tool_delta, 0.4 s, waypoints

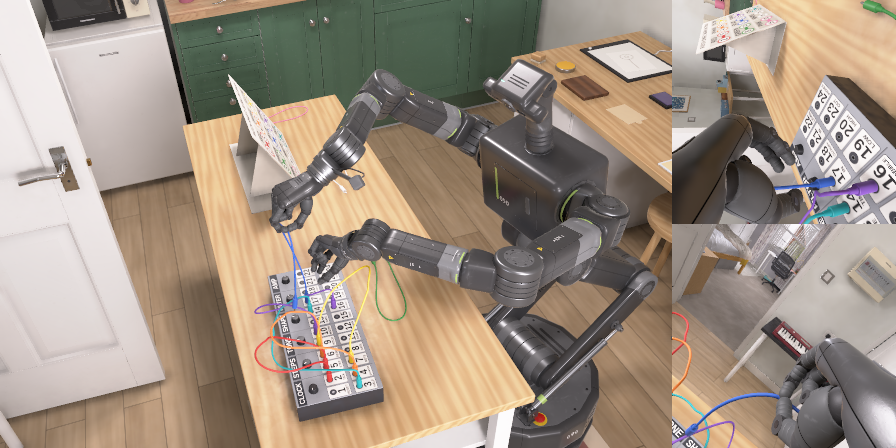R -168 897 1083, -30 94 -16, -83 -34 -45, 0, tips 17 40 107, 19 51 108, 7 45 63, -10 43 56, -22 42 51. L -108 1072 1134, -59 80 -14, 24 0 -97, 25, tips 15 -27 124, 24 -67 125, 6 -67 125, -10 -40 66, -21 -39 60. Base. Camera 1213, -4 63 78, 100 6 0

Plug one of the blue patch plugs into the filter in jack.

R500500500t504521485i505481484m500500500r499499501l500500500 L515500489500500500499t500500500i501499500m500500500r500500500l500500500 B500500500
